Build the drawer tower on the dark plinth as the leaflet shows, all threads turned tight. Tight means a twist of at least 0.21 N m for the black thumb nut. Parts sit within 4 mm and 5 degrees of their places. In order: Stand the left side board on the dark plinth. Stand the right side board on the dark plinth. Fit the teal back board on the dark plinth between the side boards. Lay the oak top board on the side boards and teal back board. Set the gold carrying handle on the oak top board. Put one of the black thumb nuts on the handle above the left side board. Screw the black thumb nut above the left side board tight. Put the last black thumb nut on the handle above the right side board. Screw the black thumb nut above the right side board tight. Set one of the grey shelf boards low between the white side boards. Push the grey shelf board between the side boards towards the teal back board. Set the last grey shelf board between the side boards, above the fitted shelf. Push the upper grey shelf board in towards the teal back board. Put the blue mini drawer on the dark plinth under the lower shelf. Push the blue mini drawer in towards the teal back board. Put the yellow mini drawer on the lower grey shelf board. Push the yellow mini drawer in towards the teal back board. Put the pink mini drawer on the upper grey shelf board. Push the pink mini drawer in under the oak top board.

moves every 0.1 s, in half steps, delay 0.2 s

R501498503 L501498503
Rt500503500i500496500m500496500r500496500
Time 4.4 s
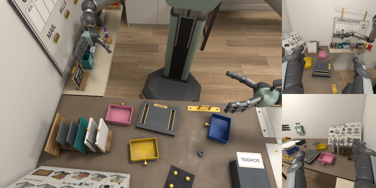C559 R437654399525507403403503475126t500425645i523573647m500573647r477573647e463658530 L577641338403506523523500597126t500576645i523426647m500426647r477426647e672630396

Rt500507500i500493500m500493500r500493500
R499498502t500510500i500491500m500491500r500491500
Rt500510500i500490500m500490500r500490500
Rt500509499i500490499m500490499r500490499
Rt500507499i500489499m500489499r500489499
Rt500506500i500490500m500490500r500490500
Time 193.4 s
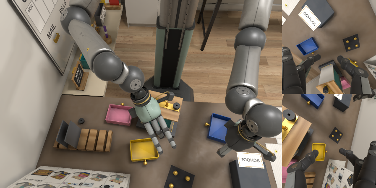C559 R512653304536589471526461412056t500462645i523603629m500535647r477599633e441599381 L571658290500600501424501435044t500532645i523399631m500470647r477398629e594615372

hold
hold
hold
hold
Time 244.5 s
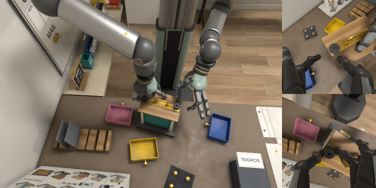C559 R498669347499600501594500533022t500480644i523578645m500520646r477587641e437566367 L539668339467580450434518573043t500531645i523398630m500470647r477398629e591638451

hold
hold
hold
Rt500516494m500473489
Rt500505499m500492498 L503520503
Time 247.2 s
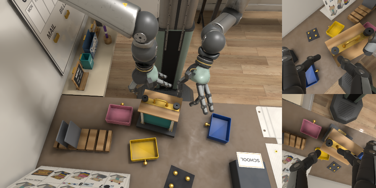C559 R498652347499600501593500536043t500469645i523599632m500530647r477600632e436549367 L539658339468581451435519574044t500532645i523398630m500470647r477398629e602639441

Rt500497501i500503498m500502501r500503498
Rt500486504i500496503m500513503r500496503
Rt500475504i500485510m500528503r500485510
Rt500464501i500477514m500533500r500481513
Rt500469498i500480511m500530497r500479511
Rt500479496i500487506m500519496
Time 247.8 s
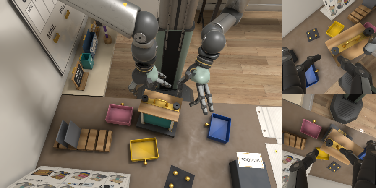C559 R498652347499600501593500536078t500453649i523591638m500549651r477591638e436549367 L539658339468581451435519574044t500532645i523398630m500470647r477398629e602639441

Rt500487496
Rt500492497
Rt500496498
Rt500498499 B497503495
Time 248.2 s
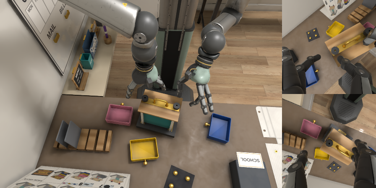C559 R498652347499600501593500536126t500427646i523574646m500573647r477574646e436549367 L539658339468581451435519574044t500532645i523398630m500470647r477398629e602639441

B490512482
B482524464
R509494510 B475533449
B471538442
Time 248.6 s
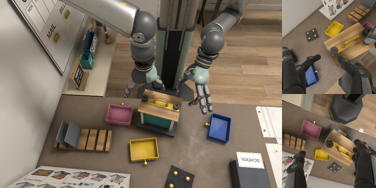C559 R497652350500600502595500532126t500424645i523574647m500573647r477574646e437549376 L537658341467581452438519576044t500532645i523398630m500470647r477398629e606639442

B470538443
B475533451
B483523465
B493510484
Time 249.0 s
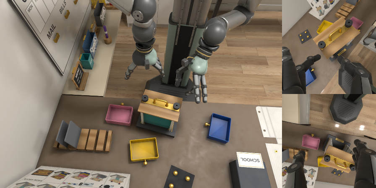C559 R499651372499600501599500516126t500424645i523574647m500573647r477574646e443549406 L538657356459581458451520585044t500532645i523398630m500470647r477398629e620639442

hold
hold
hold
hold
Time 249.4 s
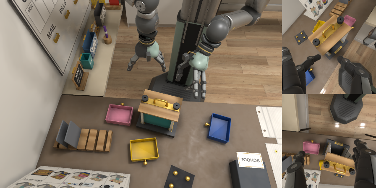C559 R500652375500600501599500511126t500424645i523574647m500573647r477574646e444549410 L537658358457581460455519587044t500532645i523398630m500470647r477398629e622639441

hold
hold
hold
hold
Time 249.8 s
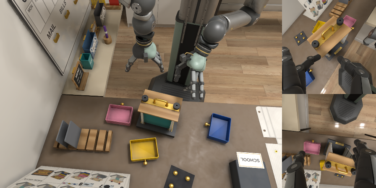C559 R499652376500600501599500511126t500424645i523574647m500573647r477574646e444549410 L536658358457581460455520587044t500532645i523398630m500470647r477398629e623639441

hold
R497496503497490501500t500502500i500498500m500499500r500498500 Lt500501500m500499500
R493494506493478502500t500505500i500495500m500495500r500495500 Lt500505500m500495500
R487490506491470501500t500508500i500492500m500492500r500492500 Lt500508500m500492500
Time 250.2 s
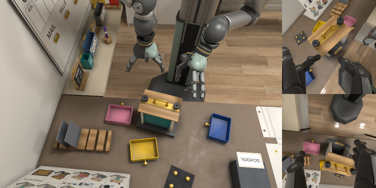C559 R499652375500600501599500512126t500424645i523574647m500573647r477574646e444549410 L536658358457581460455519587044t500532645i523398630m500470647r477398629e622639441

R480488507492466503500t500510500i500491500m500490500r500490500 Lt500511500m500489500
R472488506492464503500t500510500i500490500m500490500r500490500 Lt500512500m500488500
R472486506490462503500t500509500i500490500m500490500r500490500 Lt500512500m500488500
R473484504490462505500t500507500i500489500m500490500r500489500 Lt500513500m500488500
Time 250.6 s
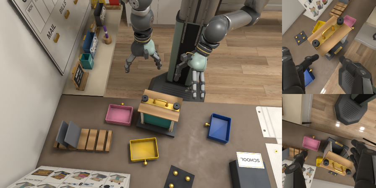C559 R496650376499600496595503531115t500432645i523565647m500565647r477565647e441548414 L537658358457581460455519587057t500538645i523398630m500463647r477398629e622639441

R474484505491464507500t500506500i500489500m500489500r500489500
R474486505491464507500t500506500i500489500m500489500r500489500
R475486503491464507500t500507500i500489500m500489500r500489500e481488531
R477486504493464508500t500508500i500489500m500489500r500488500e485486528
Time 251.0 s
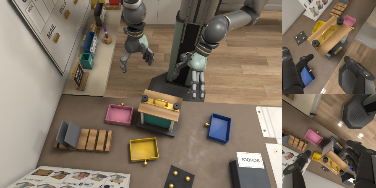C559 R488647377497599487580510559090t500442646i523551647m500551647r477550647e434545423 L537658358457581460455519587086t500553645i523398630m500448647r477398629e622639441

R478486502493464508500t500509500i500489500m500489500r500488500e484490530
R478490500493466508500t500510500i500488500m500489500r500488500
R479490498492466510500t500510500i500488500m500488500r500488500
R479492498491464512500t500510500i500488500m500488500r500488500
